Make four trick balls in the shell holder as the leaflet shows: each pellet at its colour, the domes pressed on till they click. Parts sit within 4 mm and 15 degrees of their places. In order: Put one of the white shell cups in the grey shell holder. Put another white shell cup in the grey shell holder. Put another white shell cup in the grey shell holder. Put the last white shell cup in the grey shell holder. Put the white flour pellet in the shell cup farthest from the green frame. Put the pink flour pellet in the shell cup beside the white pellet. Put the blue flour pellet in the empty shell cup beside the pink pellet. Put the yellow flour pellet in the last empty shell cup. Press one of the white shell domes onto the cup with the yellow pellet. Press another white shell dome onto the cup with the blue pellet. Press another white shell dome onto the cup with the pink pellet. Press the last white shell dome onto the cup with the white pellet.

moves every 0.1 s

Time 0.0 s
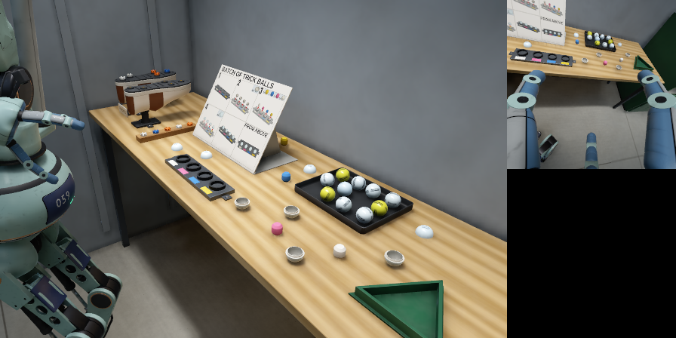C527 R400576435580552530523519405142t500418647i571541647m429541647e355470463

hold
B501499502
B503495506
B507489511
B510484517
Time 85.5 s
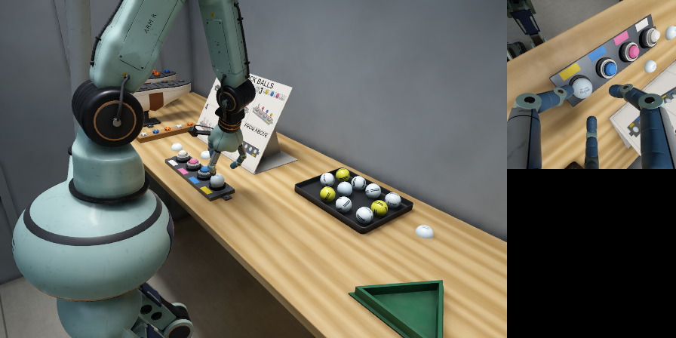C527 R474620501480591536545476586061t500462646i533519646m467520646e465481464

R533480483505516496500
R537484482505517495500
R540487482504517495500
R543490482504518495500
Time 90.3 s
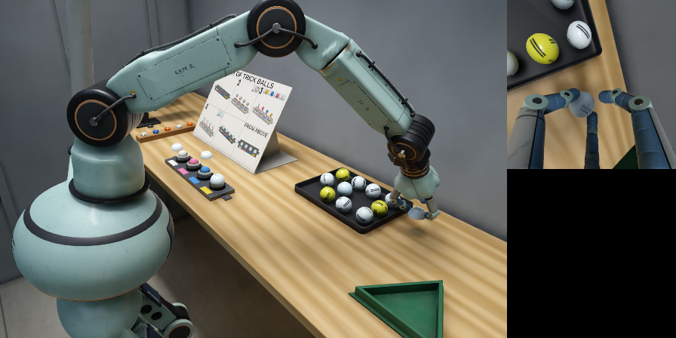C527 R599626452538586533591472471036t500472645i518511644m477515646e506519437

R457476516498486496500
R455483521498486497500
R454488524498487497500
R454492526498487498500
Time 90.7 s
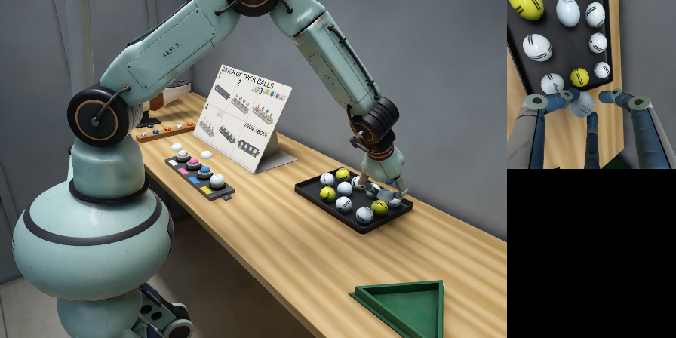C527 R580618460536585538593465490035t500472645i518511644m477515646e496503440

R454495527498487498500
R454496527498487499500
R454497526498488499500
R453498525499487499500
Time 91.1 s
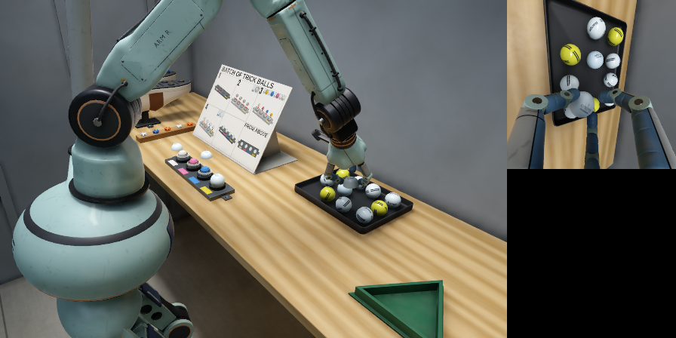C527 R558616473531586541592461510035t500472645i518511644m477515646e487493445

R453498524499487500500
R453498524499486500500t500505499m504493498
R453499523500486500500
R452500523500485500500
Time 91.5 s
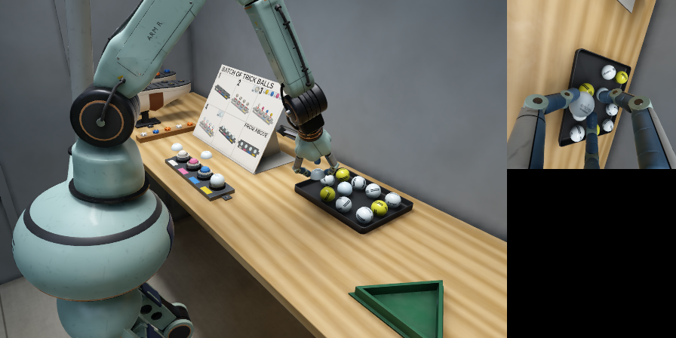C527 R537615484523586546587461529035t500472646i518511644m476514646e479487449

R453500522500485500500
R452501522500485501500
R452502521500484502500
R452502520500484503500
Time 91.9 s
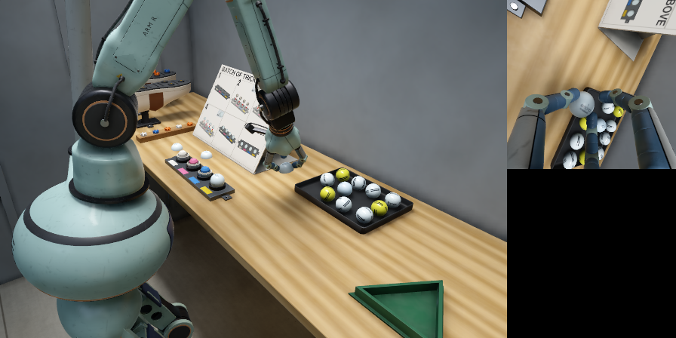C527 R516615493511586550578462549035t500472646i518511644m476514646e473483453

R452503519500484503500
R452504519499484504500
R452504519499483504500
R452505518499482504500
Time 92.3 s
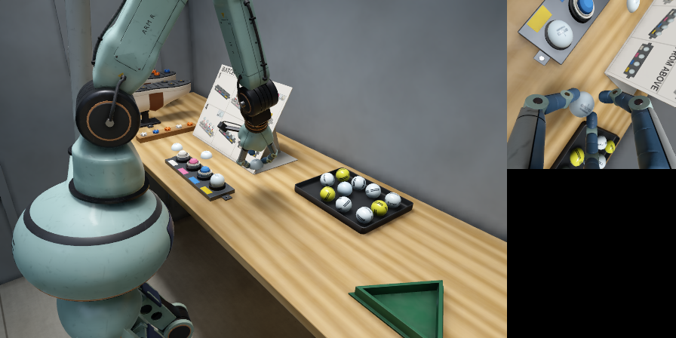C527 R494617501495587549566466567035t500472646i518511644m476514646e468481457

R452505517499482505500
R453505516498483506500
R455505516498483506500
R457506515498483505500
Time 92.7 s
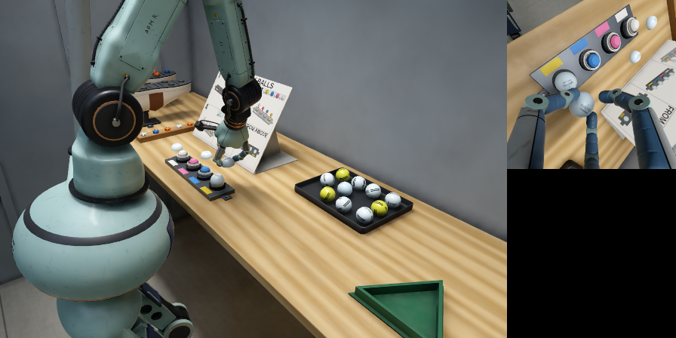C527 R476619508479587544551471581035t500472646i518511644m476514646e466481463

R464505512499486504500
R473503508499489504500
R486501504
R495501502500498501500m503494499
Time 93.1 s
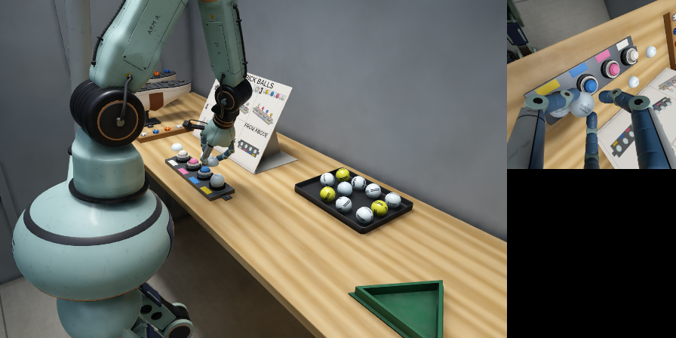C527 R464620511468587538539475589035t500472646i518511644m476514646e465483468

hold
hold
R493505509
R486511517
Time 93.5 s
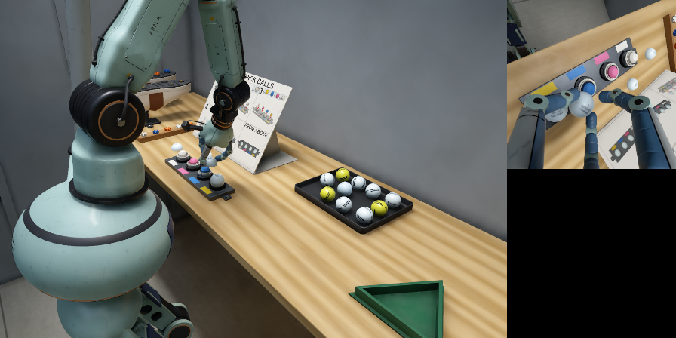C527 R462622514468587538538475589036t500472646i518511644m475514647e465483470

R486514518
R489514513m506494498
R494513507
R498511503
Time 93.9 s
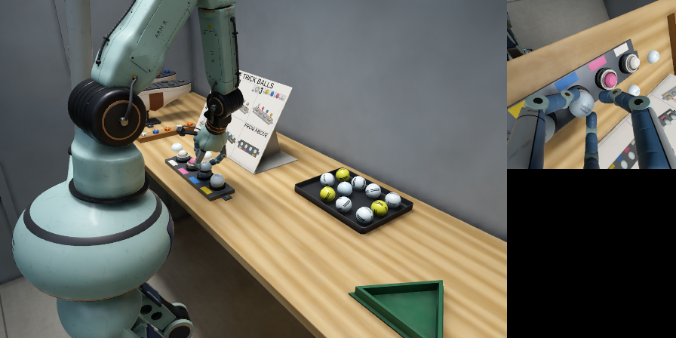C527 R458628519468587538538475589036t500472646i518511644m476514647e467488478

R500509501
R500507500
R500507500
R500508501
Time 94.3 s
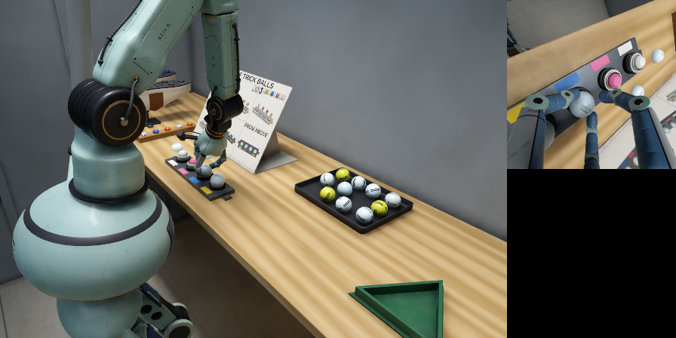C527 R457631519468587538538475589035t500472646i518511644m477515646e469491480

R500507501
hold
Rt500505499i498499500m503490498
Rt500506498i497498499m504488497
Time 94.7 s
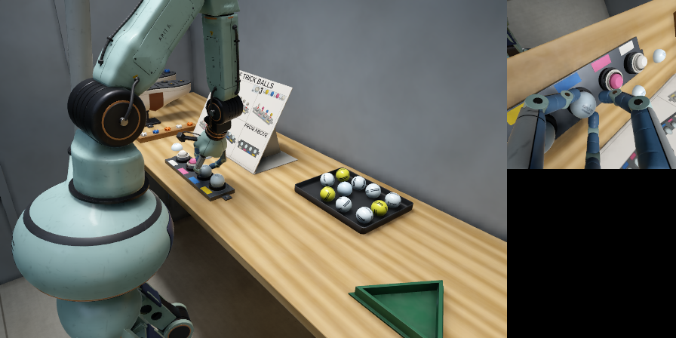C527 R457631519468587538539475589035t500473645i518510644m478517646e470491481

R500503501t500505499m504491498
R500501501t500502500i501500500m501497500
R500500501t500499500i503502500m499501500
R500500501t500497500i505503501m497502500
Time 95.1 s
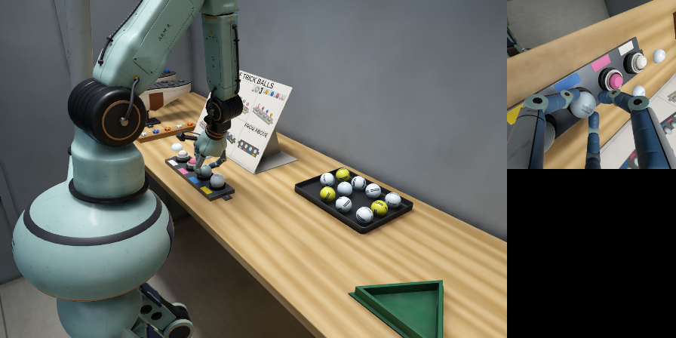C527 R457631519468587538538475589036t500472645i518510643m478518646e470491481

Rt500495500i506504501m495502500
Rt500490501i511507502m490502501
Rt500490501i511506502
Rt500496501i509505502m494500501
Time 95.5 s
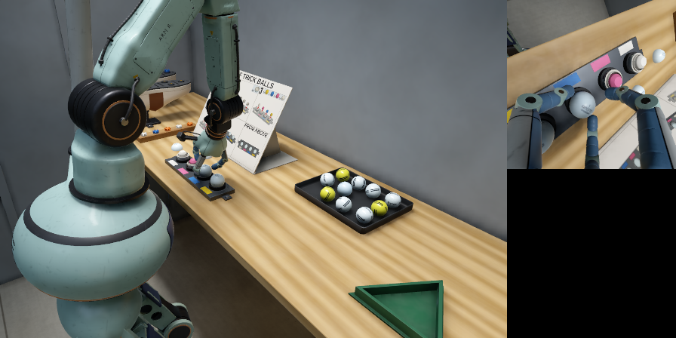C527 R457631519468587538538475589054t500463646i527516645m470520647e470491481

R500498500t500499500i506503501m497500500
R500491500
R500483502
R499476509501502500500
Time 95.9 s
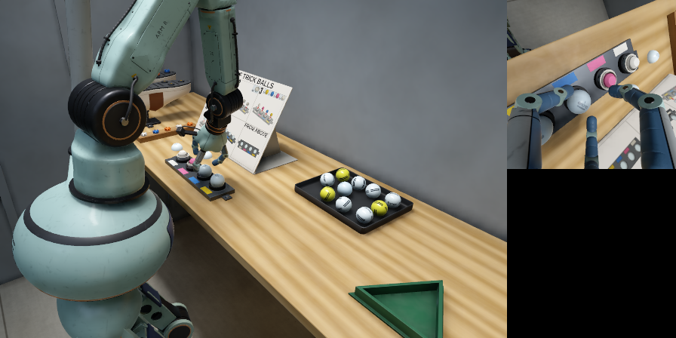C527 R458626520468587538539475589060t500462646i533519646m467520647e467488478

R498474519501504500500i501501500
R498481533501507499500
R500491544500509499500
R500502547500509500500
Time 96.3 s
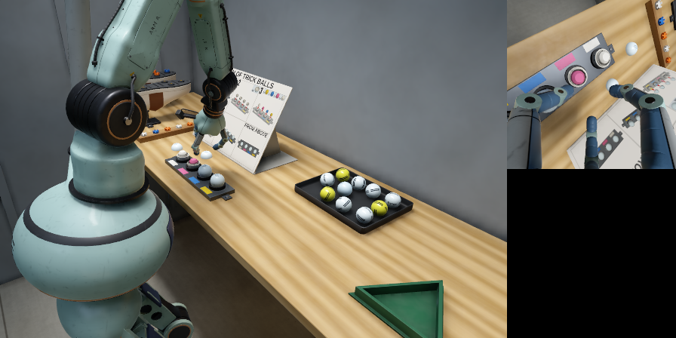C527 R457620532473587542546474585061t500462646i533519646m467520647e459484478

R501509547499508500500
R501517544498508499500
R500522539498508499500
R499523531498507499500
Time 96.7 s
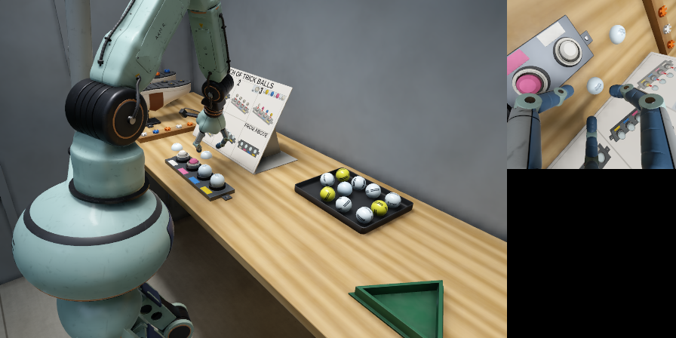C527 R457628553479589542557477579061t500462646i533520646m467520647e459492491

R499519521498505500500
R500511510
R500504503
hold
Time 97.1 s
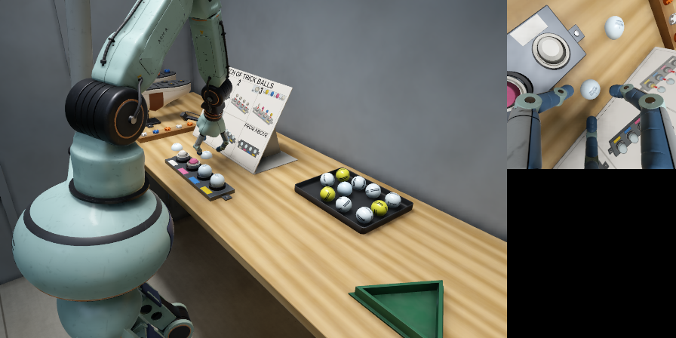C527 R457632557480589541560478577061t500462646i533520646m467520647e459496497

hold
R497505508
R494510515
R493513516
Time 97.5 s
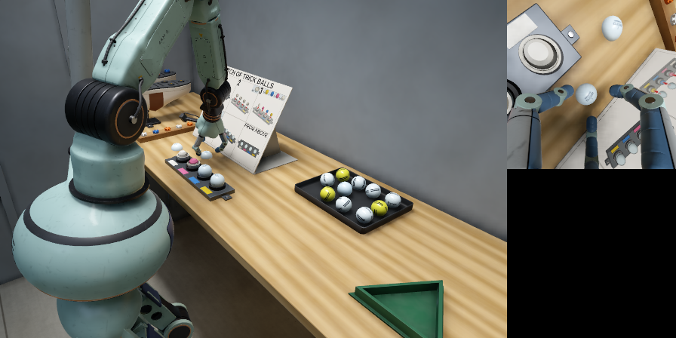C527 R456635561480589541559478577061t500462646i533520646m467520647e459499499

R493513514
R496511509
R498508504t500505500i495497500m505497500
R499505501t500511500i490494500m510494500
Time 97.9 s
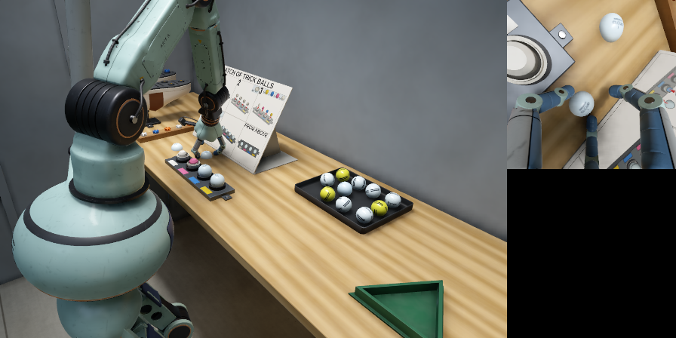C527 R454639564480589541559478577059t500463646i533519646m468519647e458503504

R500504501t500508500i493496500m507495500
Rt500503500i496497499m504497499
Rt500505499i492495497m508494497
Rt500507498i490494496m510493496
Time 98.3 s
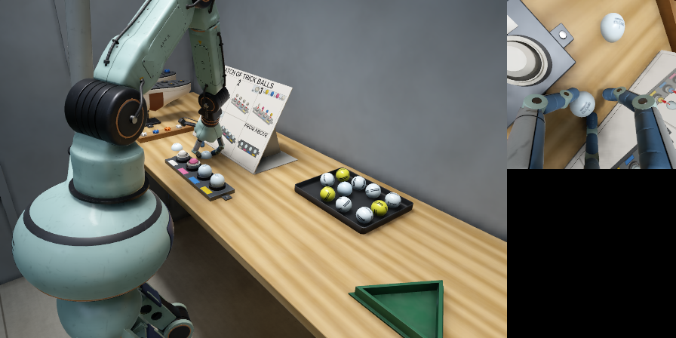C527 R454639564480589541559478577039t500471646i522513645m476515646e459504504

Rt500504499i496498499m505496498
R501500501t500504499i499499500
R501494501m503494499
R500486500
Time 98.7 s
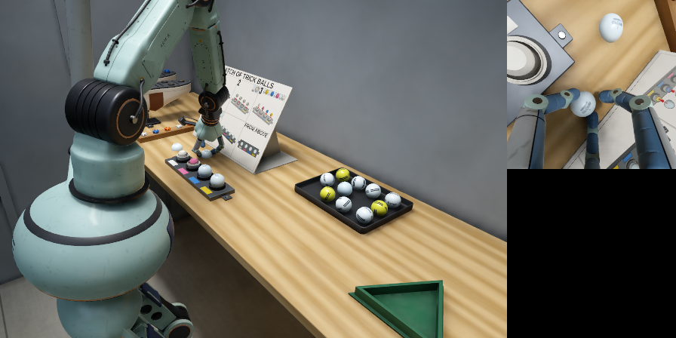C527 R454638564480589541560478577036t500472646i519511644m477515646e458503504

R500476494t500505499
R500469485501499500500
R499470473502497500500
R498475463502496500500i499500500m505493498
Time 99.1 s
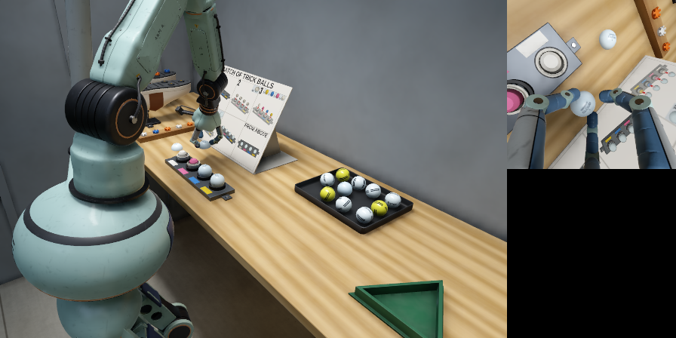C527 R454626556480588542557476578036t500472646i519511644m477515646e456493495

R498482457501496500500
R497487454499496500500
R497492454498495500500
R497496455498495500500
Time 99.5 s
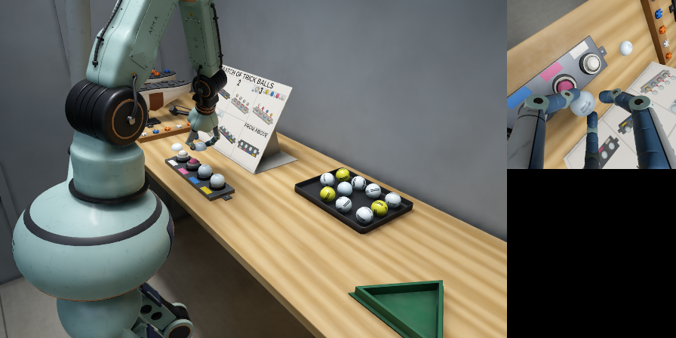C527 R453620539478588541553476581035t500472646i518511644m477515646e455484482

R497498462498496500500
R498499472498497500500
R499500484
hold
